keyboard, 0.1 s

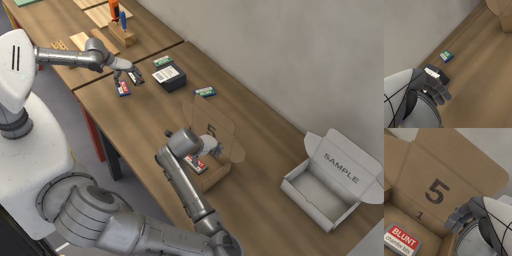R 71 1022 705, 2 100 1, 74 -2 67, 68, tips 12 9 134, 25 93 136, 7 93 135, -11 93 131. L -270 1077 1147, 2 100 0, -97 2 -25, 69, tips 12 -8 134, 25 -94 135, 6 -94 135, -11 -94 131. Base. Camera 1176, 2 77 64, 100 -3 0

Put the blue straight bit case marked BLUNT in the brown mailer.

L> a13 f3 w21 q2 x1
